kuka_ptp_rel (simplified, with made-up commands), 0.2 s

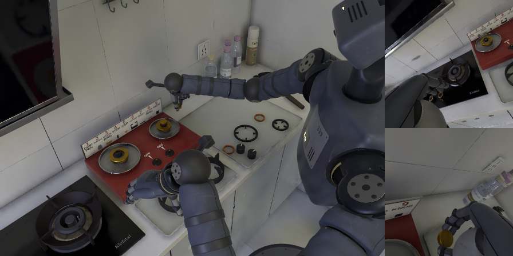R joints 31 38 -18 78 4 -104 91, 535 -512 135, -1 -1 -100, -6 -100 1, 24, tips 15 26 124, 24 65 125, 6 65 125, -10 43 56, -22 42 51. L joints 63 46 -46 123 61 -91 38, 494 150 365, 0 0 -100, -91 41 0, 96, tips 15 12 123, 21 -106 124, 4 -106 125, -13 -107 122, -28 -104 102. Torso joints 804. Base. Camera 357 603 1026, 8 -73 -67, -100 -8 -3

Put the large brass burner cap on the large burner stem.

R: PTP_REL {A1 2.98, A2 -1.88, A3 -2.96, A4 1.36, A5 -0.05, A6 0.77, A7 -4.80}
R: GRIP(9.4)
